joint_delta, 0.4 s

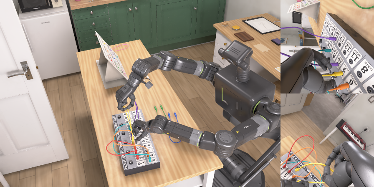R joints 126 17 -87 51 82 -83 35, 683 -132 323, 0 0 -100, 100 -1 0, 0, tips 18 40 106, 19 52 108, 7 45 62, -10 43 56, -22 42 51. L joints 100 6 -86 61 101 -45 -68, 651 -132 109, 58 -16 -79, 27 96 0, 28, tips 16 -26 125, 23 -67 125, 7 -71 125, -10 -41 64, -21 -39 59. Torso joints 177. Base. Camera 1051 780 1213, -34 -70 -63, -87 49 -6

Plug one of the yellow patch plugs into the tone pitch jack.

R499499500497500501499501t503520485i504481485m500499501r499499500l501500500 L538527489559503494551496t500499500i501500500m499504500r500501502l500500500 B500500500
